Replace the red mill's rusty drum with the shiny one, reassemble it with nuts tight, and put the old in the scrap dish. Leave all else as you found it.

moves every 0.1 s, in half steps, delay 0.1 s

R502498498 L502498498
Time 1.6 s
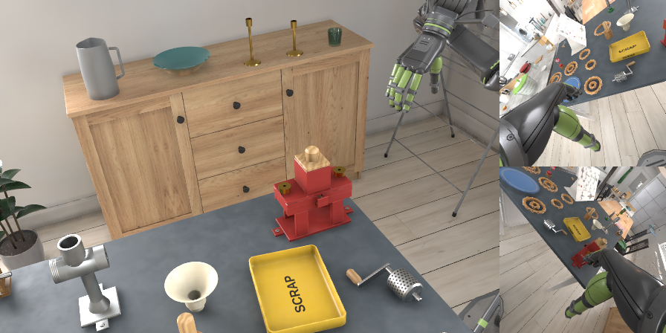C535 R586633498501600500423501436096t515488623i521606624m504606625r487607622l472604602e617618580 L617630413500600500576499565096t515512623i521394624m504394625r487393622l472396602e691599378

B501497498
B505491494
B510481488
B514472482
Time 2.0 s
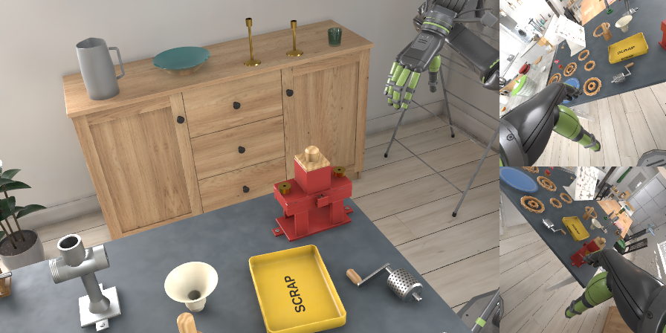C535 R584632500500600500422501437096t515488623i521606624m504606625r487607622l472604602e617618582 L614629415500600500577500564096t515512623i521394624m504394625r487393622l472396602e689599379

B518463476
B522456472
B524450468
B525446465
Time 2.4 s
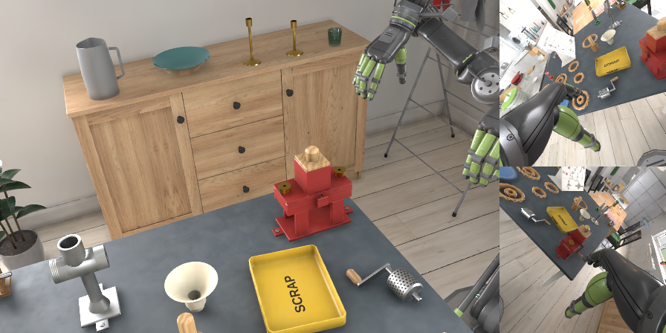C535 R568633517501600500418501443096t515488623i521606624m504606625r487607622l472604602e608618594 L591630430500600500582499558096t515512623i521394624m504394625r487393622l472396602e666599387

B527443463
B528442463
B527443463
B526445465
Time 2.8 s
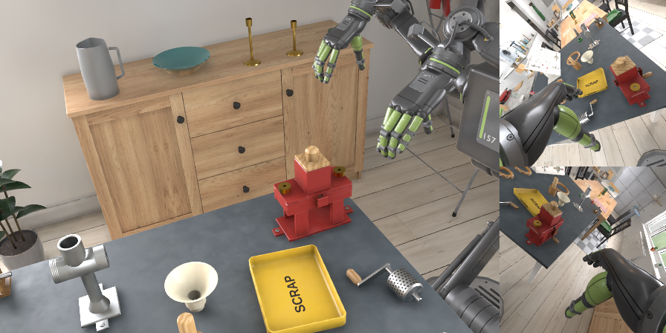C535 R547633545501600500412501453096t515488623i521606624m504606625r487607622l472604602e596618616 L560630455501600500588499548096t515512623i521394624m504394625r487393622l472396602e631599404

B524449467
B522454470
B519461474
B516468479
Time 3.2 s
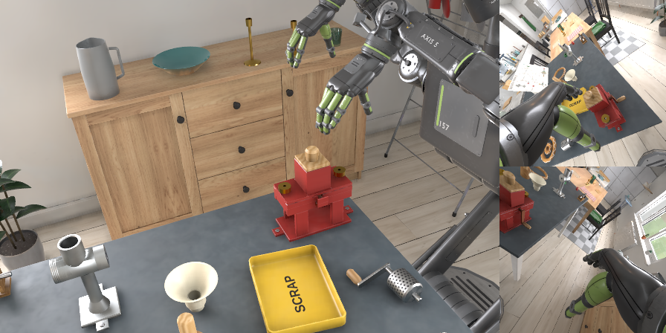C535 R532633570501600500408501462096t515488623i521606624m504606625r487607622l472604602e588618637 L537630480501600500592499539096t515512623i521394624m504394625r487393622l472396602e601599422

B512477485
B507486491
hold
hold
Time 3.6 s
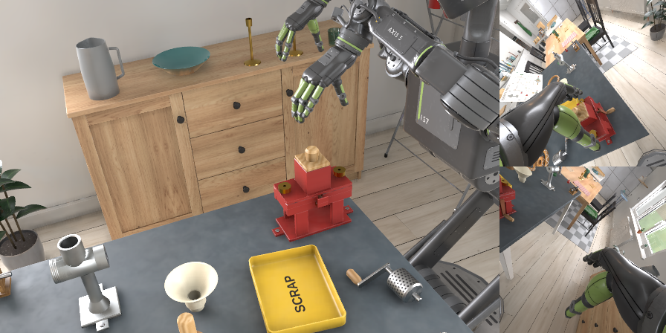C535 R527633581501600500406501465096t515488623i521606624m504606625r487607622l472604602e585617647 L527630490501600500594499535096t515512623i521394624m504394625r487393622l472396602e587599432

hold
hold
hold
hold
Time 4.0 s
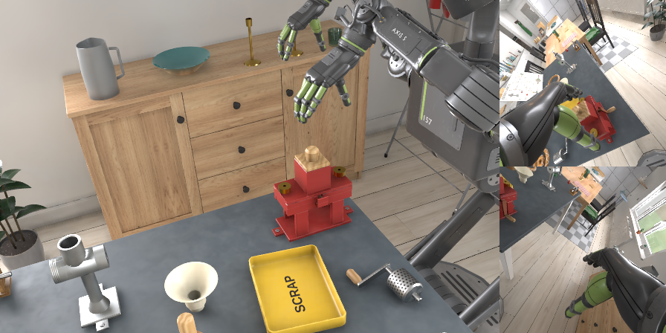C535 R528633580501600500406501465096t515488623i521606624m504606625r487607622l472604602e585618647 L529630489501600500594499535096t515512623i521394624m504394625r487393622l472396602e587599432

hold
hold
L503498497
E509501
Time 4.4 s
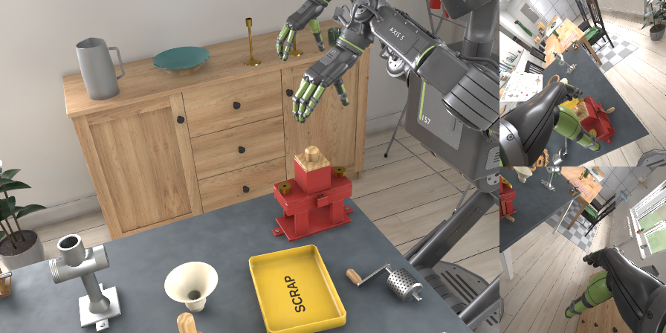C535 R527633580501600500406501465096t515488623i521606624m504606625r487607622l472604602e585618647 L528630490501600500594499535096t515512623i521394624m504394625r487393622l472396602e587599432

E532504
E565509
E598514
E623517
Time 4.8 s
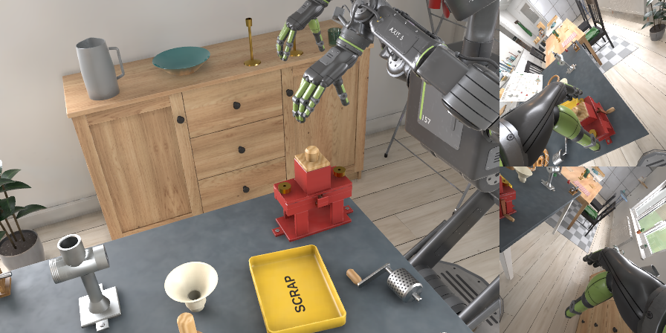C535 R527633581501600500406501465096t515488623i521606624m504606625r487607622l472604602e585618647 L528630490501600500594499535096t515512623i521394624m504394625r487393622l472396602e587599432

E636518
E636518
E621516
E594513
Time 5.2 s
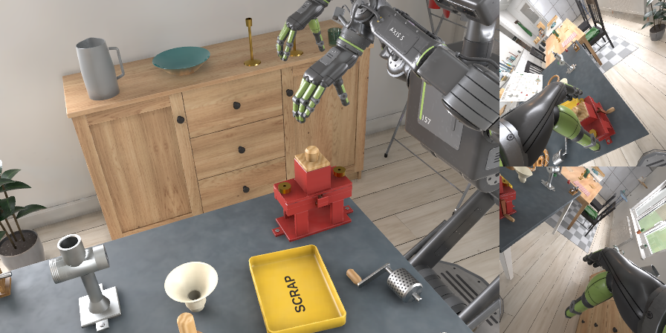C535 R527633580501600500406501465096t515488623i521606624m504606625r487607622l472604602e585618647 L528630490501600500594499535096t515512623i521394624m504394625r487393622l472396602e587599432

E558508
hold
hold
R501498498
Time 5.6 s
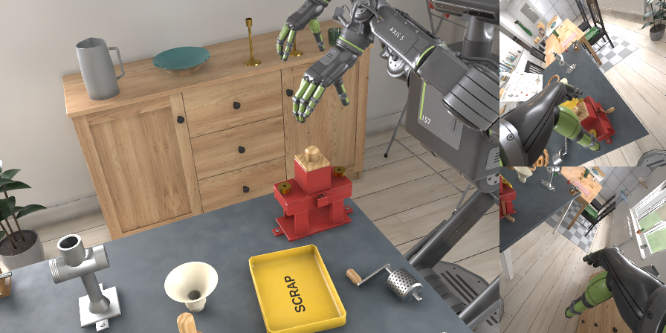C535 R527633580501600500406501465096t515488623i521606624m504606625r487607622l472604602e585618647 L528630490501600500594499535096t515512623i521394624m504394625r487393622l472396602e587599432

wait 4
Li499500500m500505500r500501500
Li497500500m500529496r500518501l500505503
Li496500500m501553477r501548490l503533506
Li495500500m502553460r502563461l507560489
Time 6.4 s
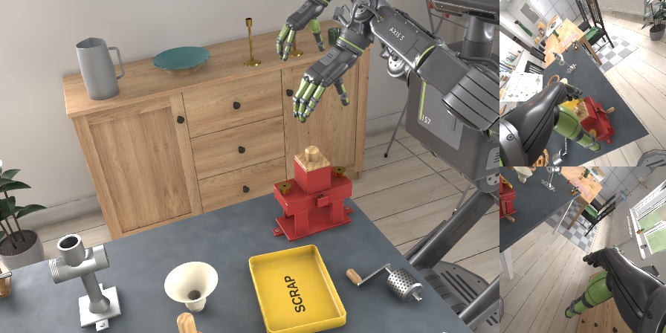C535 R527633580501600500406501465096t515488623i521606624m504606625r487607622l472604602e585618647 L528630490501600500594499535096t515512623i520394624m504403625r487398622l472397603e587599432

Lm502531455r502544449l507557460
Lm501511471r501518458l502530455
Lm500501489l501505469
Lm500501497r501500494l501499489
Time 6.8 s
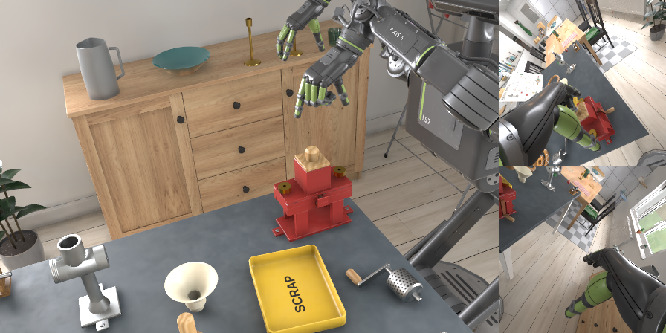C535 R527633580501600500406501465096t515488623i521606624m504606625r487607622l472604602e585618647 L528630490501600500594499535072t515512623i515395624m506456577r490460573l478462572e587599432

Lr501500498l501500496
Lr500500498
hold
L502498494500502500500t500495502i500510502
L501500483500512500500t500488502i500517502
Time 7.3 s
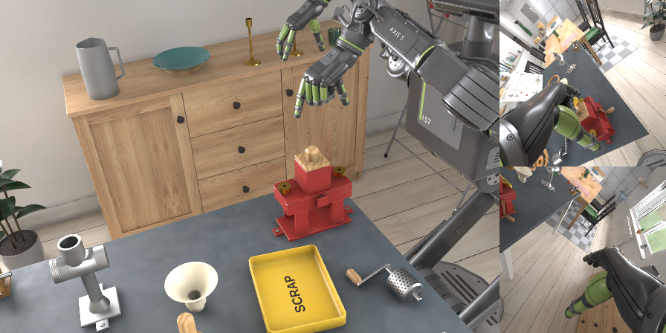C535 R527633580501600500406501465096t515488623i521606624m504606625r487607622l472604602e585618647 L528630490501600500594499535072t515512623i515395624m506457575r490460566l479461560e587599432

L500502470503522500500t500489501i500516501
L499502459504530498500t500488500i500511500
L499502452504536498500t500491500i500511500
L498502450506538499500t500489500i500512500
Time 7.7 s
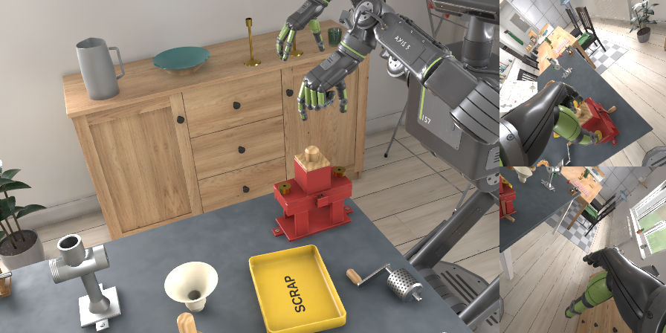C535 R527633580501600500406501465096t515488623i521606624m504606625r487607622l472604602e585618647 L528630485502600501598498521050t515499625i515413625m506457575r490460566l479461560e589604425

L496504452506538499500t500489500i500511500
L494506452504536498500t500490500i500505500
L492506454504536498500t500490500i500504500
L491508456504538498500t500498499i500506499
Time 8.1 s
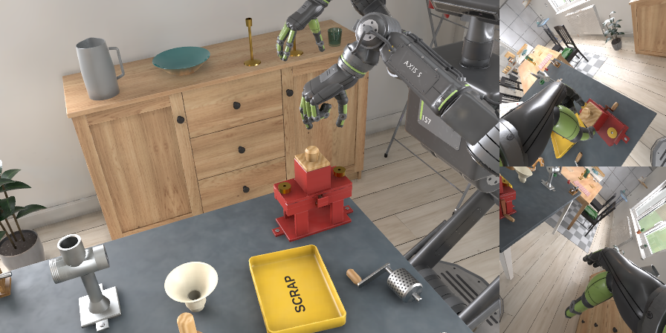C535 R527633580501600500406501465096t515488623i521606624m504606625r487607622l472604602e585618648 L527631475503600504600497496032t515488625i515425626m506457575r490460566l479461560e593613415

L490512457504538498500t501485497i502520495m500500498r500499498l500499498
L487512460504538498500t500496499i500505499m500499500r500499500l500500499e504528485
L486514462504538498500t501482497i502513497m500500498r500499498l500500498e500526490
L484516465504538498500t499504501i498488502m500500501r500500501l500500501e494528495
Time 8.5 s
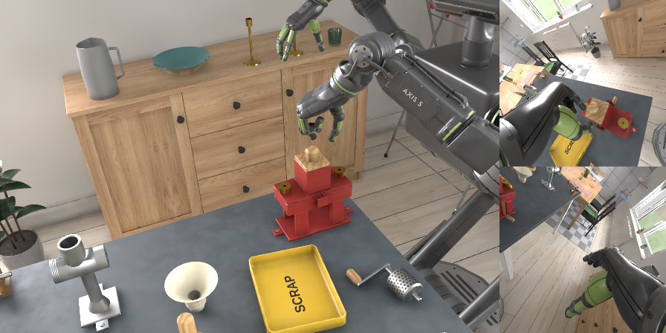C535 R527633580501600500406501465096t515488623i521606624m504606625r487607622l472604602e585618648 L524634465507600506593496464012t516475623i516439623m506457573r490460565l479461559e595621410

L483518469504538498500i499490502m500500501
L481520473503538500500
L478524473504536501500t500504501
L477526475506536499500
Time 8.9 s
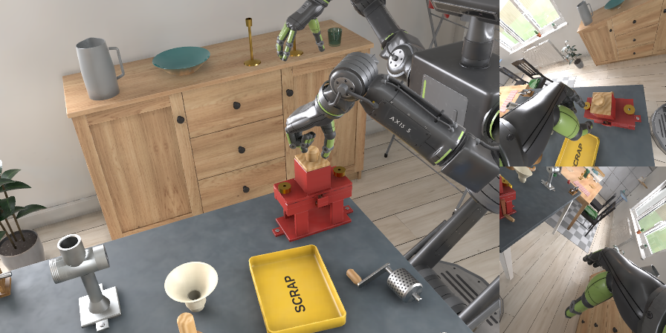C535 R527633580501600500406501465096t515488623i521606624m504606625r487607622l472604602e585618648 L520639458510599507579496439020t515478624i515428625m506457574r490460566l478461559e592627410

L475526476504538498500
L475526481503538500500
L476526485503538500500
L477524490504538498500
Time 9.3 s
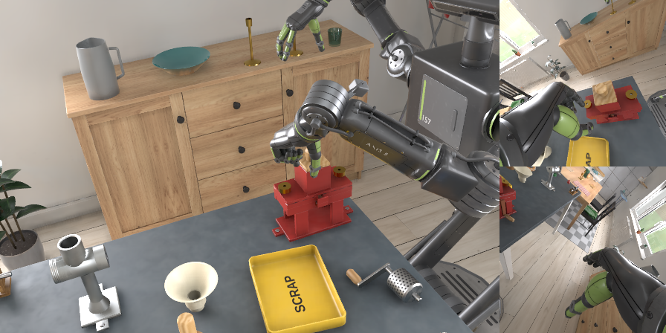C535 R527633580501600500406501465096t515488623i521606624m504606625r487607622l472604602e585618648 L514645453513599507559498419022t515479625i515428625m506457574r490460566l478461560e585631415

L476524502504536498500
L472530527503526500500
L469534547500514500500
L475528556
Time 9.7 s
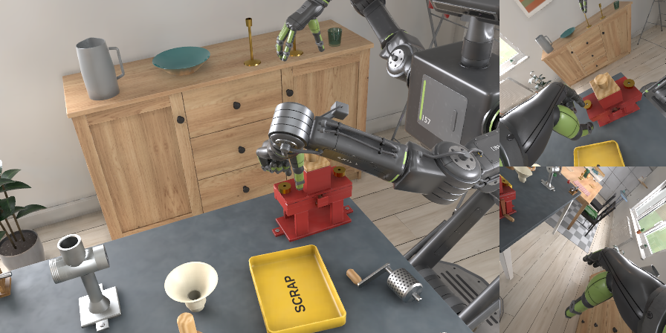C535 R527633580501600500406501465096t515488623i521606624m504606625r487607622l472604602e585618648 L508651455517598507537500407022t515479625i515428625m506457574r490460566l478461560e575632426

L486518552
L495508529e498498506
L501500508e500494500
hold
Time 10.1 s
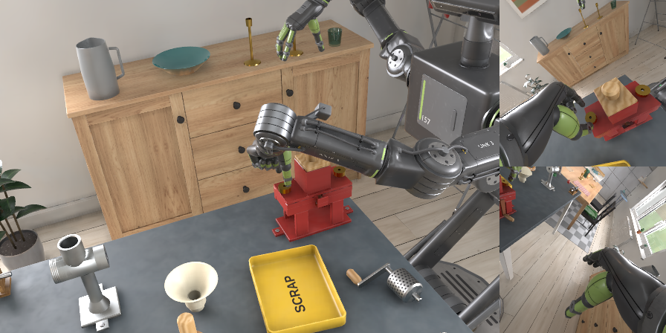C535 R527633581501600500406501465096t515488623i521606624m504606625r487607622l472604602e585618648 L504656465517598506534500406022t515479625i515428625m506457574r490460566l478461560e571633432

hold
hold
hold
L504496498
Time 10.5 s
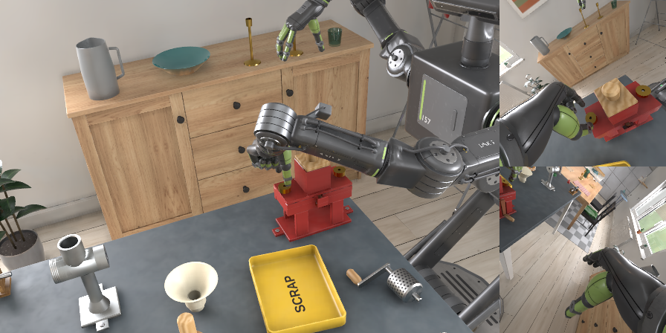C535 R527633580501600500406501465096t515488623i521606624m504606625r487607622l472604602e585618648 L504656465517598506535500406022t515479625i515428625m506457574r490460566l478461560e571633432

hold
hold
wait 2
Ri501500500r500492501l500499501
Ri502500500m501500500r500462496l502480507
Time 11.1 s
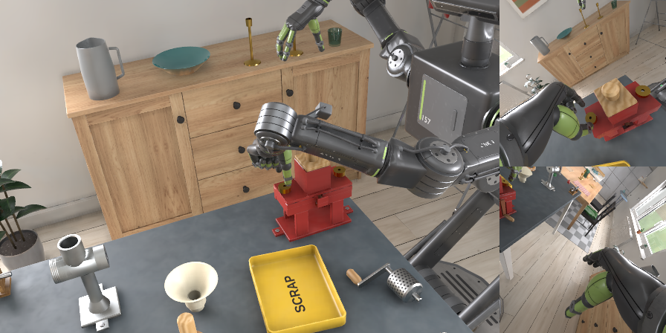C535 R527633580501600500406501465096t515488623i521606624m504606625r487606622l472604602e585618648 L504656465517598506535500406022t515479625i515428625m506457574r490460566l478461560e571633431

Rm502500500r502437471l505448498
Ri502500500m502500500r502447450l507438471
Rr502474451l505459452
Rr501495473l502486462
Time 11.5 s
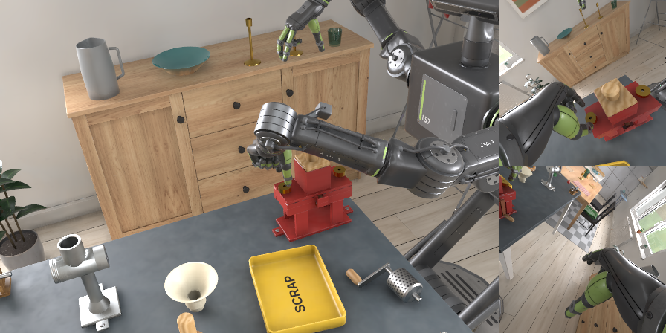C535 R527633580501600500406501465096t515488623i524605624m506606625r489541584l478543589e585618648 L504656465517598506535500406022t515479625i515428625m506457574r490460566l478461560e571633431

Rl500500482
hold
Rr500500498l501500498
R502498501497500500500l501501499
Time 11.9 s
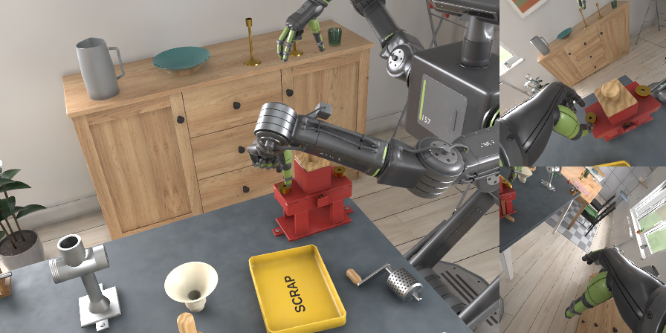C535 R527633580501600500406501465096t515488623i524605624m506606625r490540567l478539561e585618648 L504656465517598506535500406022t515479625i515428625m506457574r490460566l478461560e571633431

R499500504496502499500
R494502508493504500500
R490504510490506497500e495524506
R487506510488506496500e495526506
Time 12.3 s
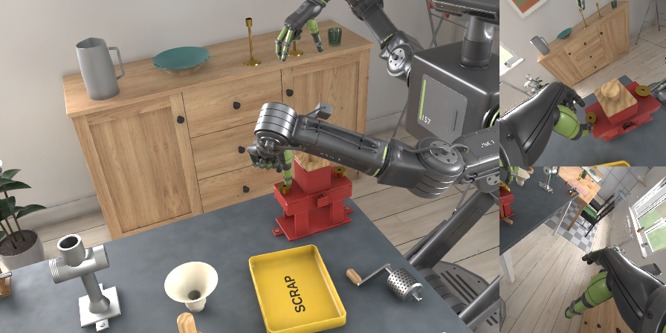C535 R526633582502600495406500467096t515488623i524605624m506606625r490540566l479539560e584622648 L504656465517598506535500406022t515479625i515428625m506457574r490460566l478461560e571633431

R486508509485506496500e487540508
R482512507482506497500e476550505
R478516503482506494500
R474516495482504494500e467546497
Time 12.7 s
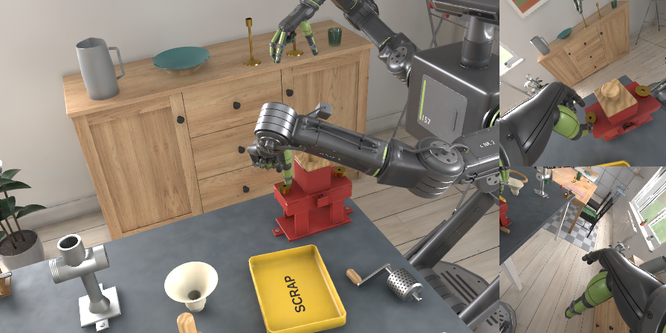C535 R522636583505598483404500472096t515488623i524605624m506606625r490540566l479539560e581630650 L504656465517598506535500406022t515479625i515428625m506457574r490460566l478461560e571633432

R471516485483502492500e456548492
R471516475484500491500e446548484
R469516464486498492500e441542478 Le502500501
R468512453489496494500e439532471 Le498500503
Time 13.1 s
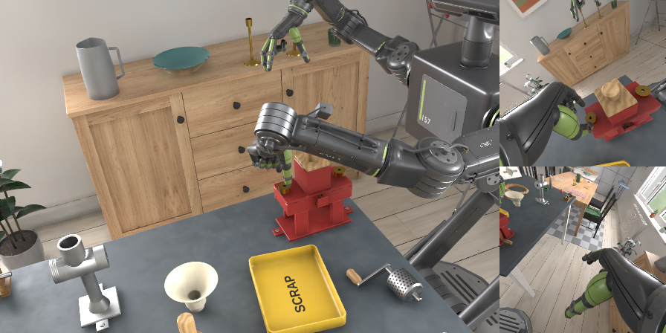C535 R515640579511595470404502473096t515488623i524605624m506606625r490540566l479539560e571641648 L504656465517598506535500406022t515479625i515428625m506457574r490460566l478461560e571633431

R471506443494494495500e434520465
R474502435498492496500e431508458 Le499498502
R477498427502492497500e434494455 Le498500503
R483492427507492500500e435484450 Le496502505
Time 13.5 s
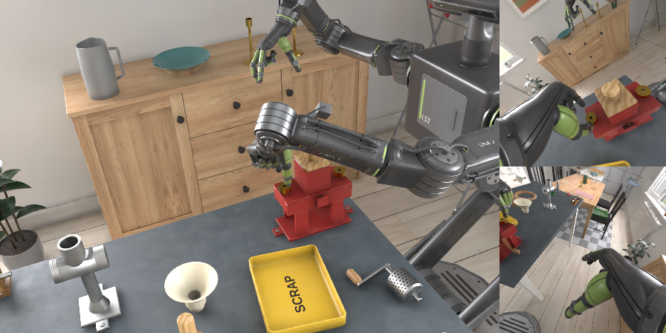C535 R508642566516593467406505467096t515488623i524605624m506606625r490540566l479539560e557646640 L504656465517598506535500406022t515479625i515428625m506457574r490460566l478461560e572633431

R486486426510492503500e442474448 Le498498503
R490482427512494504500e449464448
R495480431515496506500e458454450
R496478436516498509500e463454449 L504498498
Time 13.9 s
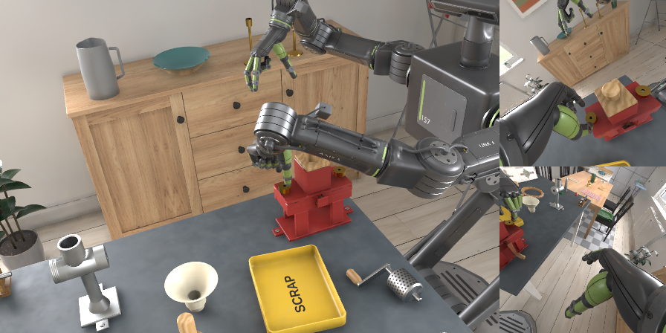C535 R505639550517596476407507463096t515488623i524605624m506606625r490540566l479539560e543640629 L504656465517598506535500406022t515479625i515428625m506457574r490460566l478461560e571633431

R497476445517498511500e470450450
R499476452519500512500e478450456
R500478460516502512500e488450463
R503480467514502511500e493454467
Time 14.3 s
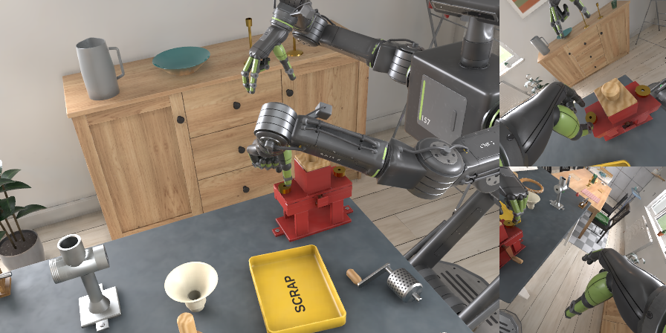C535 R503635539509599490407505463096t515488623i524605624m506606625r490540566l479539560e537629618 L504656465517598506535500406022t515479625i515428625m506457574r490460566l478461560e572633431

R502480474513502510500e495462471
R500482480510504510500e498468476
R501488486507502508500e501474483
R503492492506502505500
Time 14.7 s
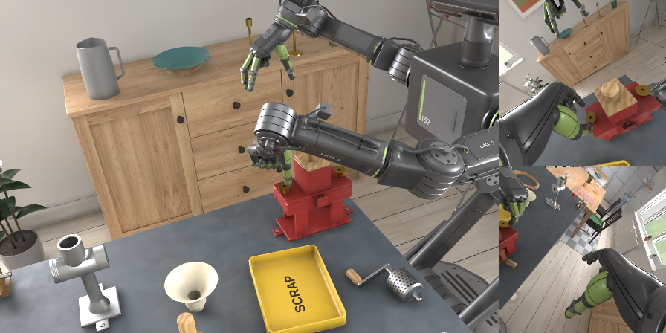C535 R503632535502600498406501465096t515488623i524605624m506606625r490540566l479539560e536620611 L504656465517598506535500406022t515479625i515428625m506457574r490460566l478461560e572633431

R502494497
hold
hold
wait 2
R504496498
